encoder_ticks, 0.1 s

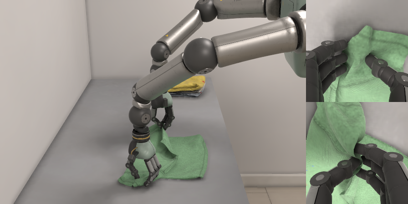R joints 88 24 -120 76 -61 6 -63, 579 -192 73, -2 -1 -100, -89 -46 2, 0, tips 0 -4 142, 23 2 144, 0 13 148, -23 2 144. L joints 82 13 -123 59 -54 10 -57, 613 153 18, 0 -1 -100, 95 -32 1, 27, tips 0 22 144, 23 -23 146, 0 -23 146, -23 -23 146. Torso joints 836. Base. Camera 398 1457 763, 12 -93 -33, -99 -12 -3
3049,2326,684,2917,1358,2113,1327,0,0,-4,142,23,2,144,0,13,148,-23,2,144,2976,2201,643,2720,1432,2162,1396,27,0,22,144,23,-23,146,0,-23,146,-23,-23,146,836,0,0,2048

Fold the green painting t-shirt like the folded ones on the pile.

3049,2326,685,2918,1357,2113,1328,0,0,2,139,23,2,144,0,2,144,-23,2,144,2974,2198,642,2715,1432,2162,1395,12,0,12,141,23,-17,145,0,-17,145,-23,-18,145,836,0,0,2048
